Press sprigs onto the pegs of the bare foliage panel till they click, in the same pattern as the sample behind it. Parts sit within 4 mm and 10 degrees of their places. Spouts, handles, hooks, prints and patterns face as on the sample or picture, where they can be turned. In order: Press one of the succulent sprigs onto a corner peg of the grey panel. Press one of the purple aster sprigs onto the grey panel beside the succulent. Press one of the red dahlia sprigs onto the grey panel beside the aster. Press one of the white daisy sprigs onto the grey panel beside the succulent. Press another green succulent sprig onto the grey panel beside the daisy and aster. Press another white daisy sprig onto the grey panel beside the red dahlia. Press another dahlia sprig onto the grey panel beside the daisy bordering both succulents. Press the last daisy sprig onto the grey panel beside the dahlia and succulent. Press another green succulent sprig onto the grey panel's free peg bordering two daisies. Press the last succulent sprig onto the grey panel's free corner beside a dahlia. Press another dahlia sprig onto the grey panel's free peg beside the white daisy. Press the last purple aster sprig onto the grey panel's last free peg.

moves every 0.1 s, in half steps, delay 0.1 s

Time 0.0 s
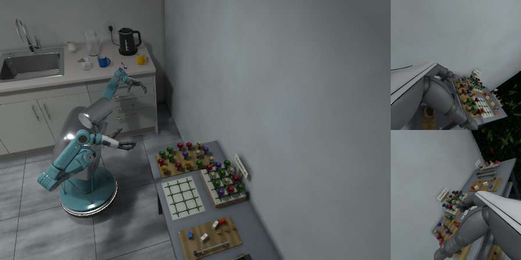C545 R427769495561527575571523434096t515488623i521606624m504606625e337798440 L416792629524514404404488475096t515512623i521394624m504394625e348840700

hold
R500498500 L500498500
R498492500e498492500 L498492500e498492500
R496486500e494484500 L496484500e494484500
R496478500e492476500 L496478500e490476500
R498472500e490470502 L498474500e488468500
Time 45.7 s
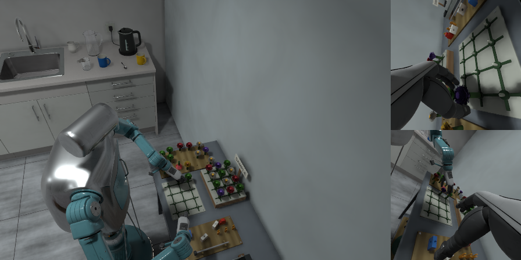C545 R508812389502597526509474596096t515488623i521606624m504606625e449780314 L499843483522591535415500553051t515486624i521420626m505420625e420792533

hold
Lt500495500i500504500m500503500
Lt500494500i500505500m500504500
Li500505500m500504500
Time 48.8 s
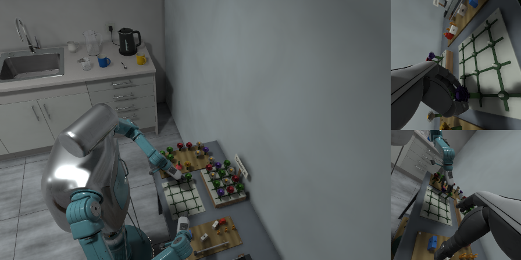C545 R508812389502597526509474596096t515488623i521606624m504606625e449780314 L499843483522591535415500553034t515479624i522428625m504431625e420792533

Lt502467490i499524493m501513496
hold
Lt501478494i499516496m501509497
L500500500t500495499i499503499m500502499
Lt499500500i499499500m499499500
Lt499501500i499498500m499498500
L500498500t500501500i500498500m500497500
Lt500502500i500497500m500496500
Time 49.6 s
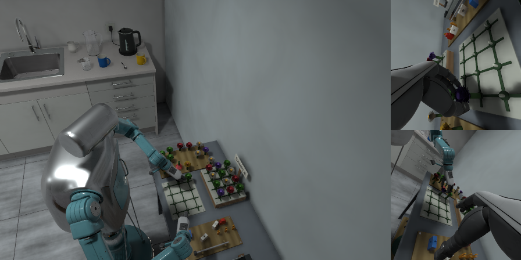C545 R508812389502597526509474596096t515488623i521606624m504606625e449780314 L499842483522591535415500552038t516481625i522427626m503430625e420792533

L500494504t500506500i500493500m500492500
L501478514t499508499i499492500m500490500
L507466532498500502500t499506500i499495500
L514468563498498502500t500502500e498454546
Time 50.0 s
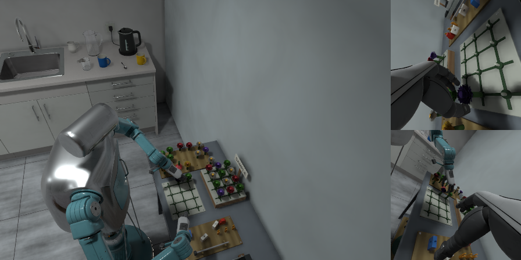C545 R508812389502597526509474596096t515488623i521606624m504606625e449780314 L499839485522591535415500552052t515488624i521420626m503421625e420789536

L517480589498496502500
L520490603496494502500t500499500
L522498605496492502500
L522500605496492502500
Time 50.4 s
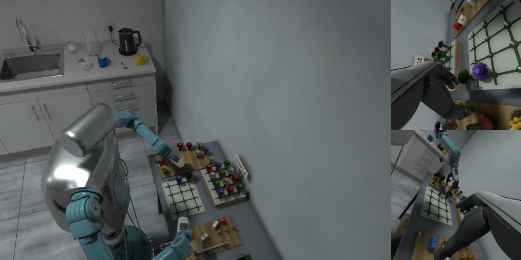C545 R508812389502597526509474596096t515488623i521606624m504606625e449780314 L503835504519592533413500549054t515488624i521419626m504419625e418777547

L522500607496494502500
L522500607496494502500
L522498605496492502500
L522500605496492502500
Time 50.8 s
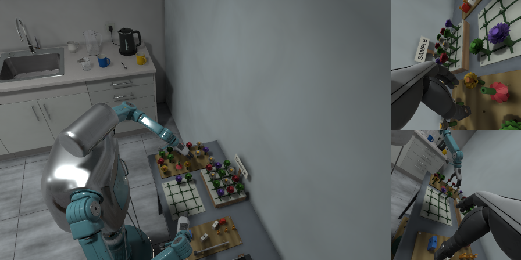C545 R508812389502597526509474596096t515488623i521606624m504606625e449780314 L508835527516594531411500545054t515488624i521419626m504419625e416768552

L520500603496494502500
L519500595498496502500
L517500579498496502500
L512500558
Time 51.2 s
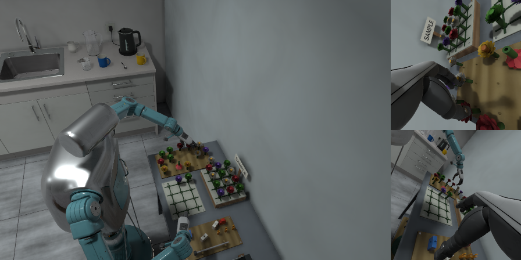C545 R508812389502597526509474596096t515488623i521606624m504606625e449780314 L512835548513595530409500541054t515488624i521419626m504419625e418764554

L509500536500498500500
L503500516m501500500
L500500504
hold
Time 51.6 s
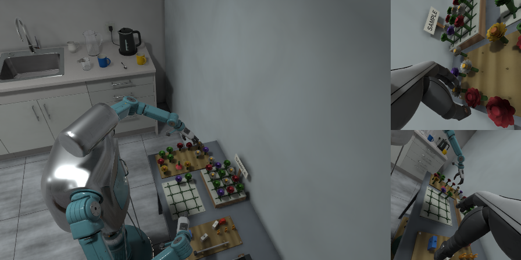C545 R508812389502597526509474596096t515488623i521606624m504606625e449780314 L514835555513595529408500540054t515488624i521419626m504419625e419764554

hold
L498512500
L498524498
L498534498
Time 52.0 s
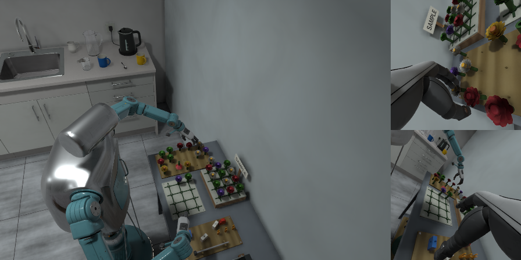C545 R508812389502597526509474596096t515488623i521606624m504606625e449780314 L514838555513595529408500540054t515488624i521419626m504419625e420765553

L498536498t500497500i500503500m500503500
L498528500t500495500i500505500m500505500
L500518500t500495500i500505500
Lt500495500i500505500m500505500
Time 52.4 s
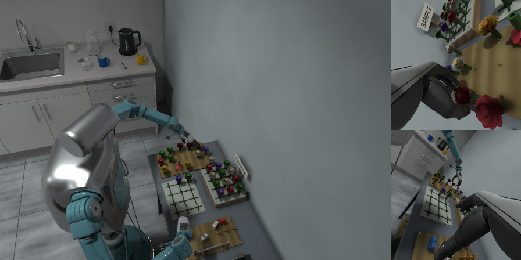C545 R508812389502597526509474596096t515488623i521606624m504606625e449780314 L513844554513595529408500540047t515484624i521423626m504423625e421768551

L500502500t500496500i500505500m500505500
Lt500496500i500506500m500505500
Lt500501500i500501500m500505500
Lm500505500
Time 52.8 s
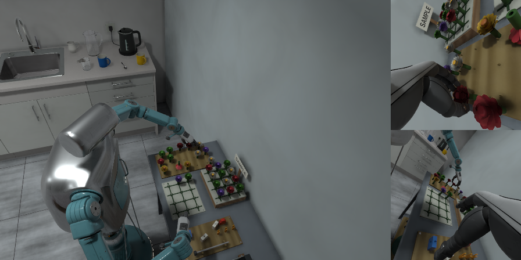C545 R508812389502597526509474596096t515488623i521606624m504606625e449780314 L513844554513595529408500540040t515483625i521427626m505428625e421768551

Lt500499500i500502500m499500500
L500498500t500493499i500505499m500500499
L500490500
L500480500t500494499
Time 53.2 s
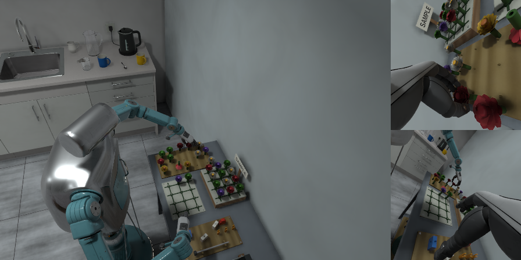C545 R508812389502597526509474596096t515488623i521606624m504606625e449780314 L513843554513595529408500540038t515482624i521428625m504429625e421768552

L498466498m500501500
L496454490t501496500
L489440468500502500500t501497500
L480436443500504500500i500503500
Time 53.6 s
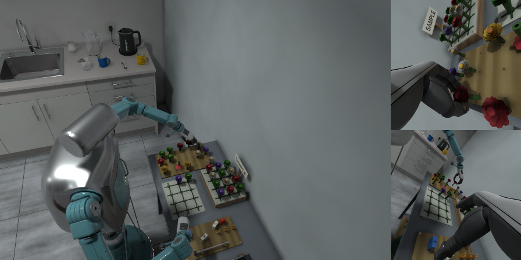C545 R508812389502597526509474596096t515488623i521606624m504606625e449780314 L512833551513595529409500541037t515481624i521429625m504429625e418763555

L471448423500506502500
L465466411498506502500
L465480405498506500500
L463490405500508500500
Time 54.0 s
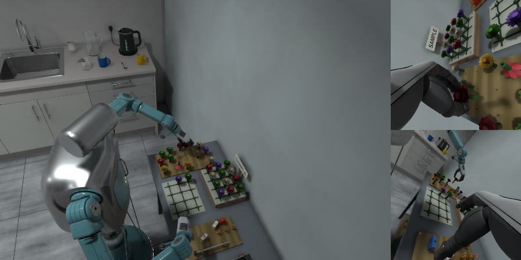C545 R508812389502597526509474596096t515488623i521606624m504606625e449780314 L505825533514595529410500544037t515481624i521429626m504429625e413759557

L464496403500510500500
L464500403498510500500e504516494
L464500403498508500500
L464500401500508502500
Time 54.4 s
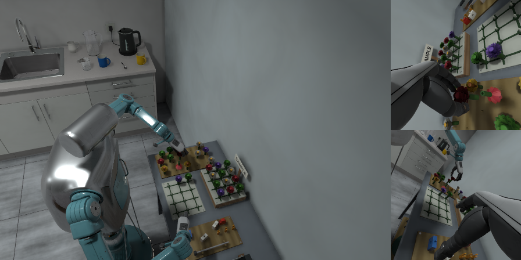C545 R508812389502597526509474596096t515488623i521606624m504606625e449780314 L497824512516595527414500550037t515481624i521429626m504429625e413763555

L464504401500510502500
L464508403500510500500
L463516405500508500500
L465526409498506502500
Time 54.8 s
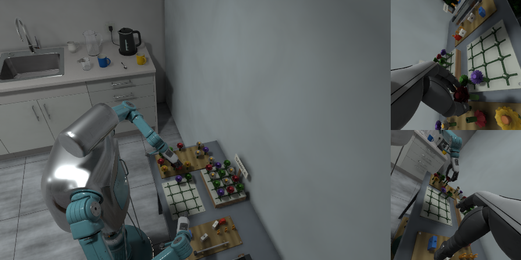C545 R508812389502597526509474596096t515488623i521606624m504606625e449780314 L489826491518595527417500556036t515481624i521429626m504429625e416774549

L473538425500504500500
L478546443500504500500
L485546465
L493536486
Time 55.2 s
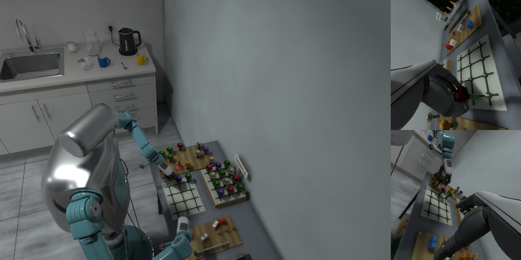C545 R508812389502597526509474596096t515488623i521606624m504606625e449780314 L484835478518595526418500558037t516481624i521429626m504429625e417785541

L498520496
hold
hold
hold
L500502502500500498500
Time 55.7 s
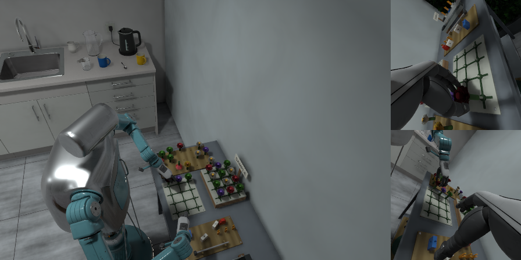C545 R508812389502597526509474596096t515488623i521606624m504606625e449780314 L484838477518595526419500558038t515482625i521428626m504429625e416786540

L500506502500500494500
L500510502500500494500
L500510500
L500512500
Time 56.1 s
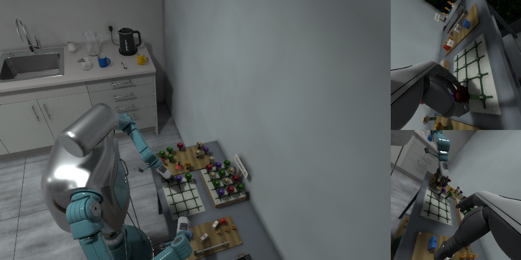C545 R508812389502597526509474596096t515488623i521606624m504606625e449780314 L484839478521594526419502558038t515482625i521428626m504429625e414787540

L500512500
L500512500
L500510500
L500510500
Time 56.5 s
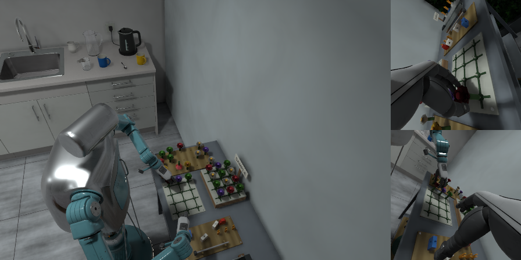C545 R508812389502597526509474596096t515488623i521606624m504606625e449780314 L484842478521594526419502558039t515482625i521428626m504429625e414787540

L500508498
hold
hold
L500508500
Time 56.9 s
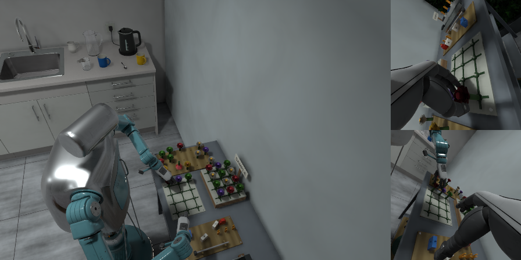C545 R508812389502597526509474596096t515488623i521606624m504606625e449780314 L484843478521594526419502558039t515482625i521428626m504429625e414788539

L498514500t500490499i499507499m500503500
L498518500t501482497i499512497m500505499
L498518500t503472493i499518495m500509498
L500512500t504467490i499521493m500511496
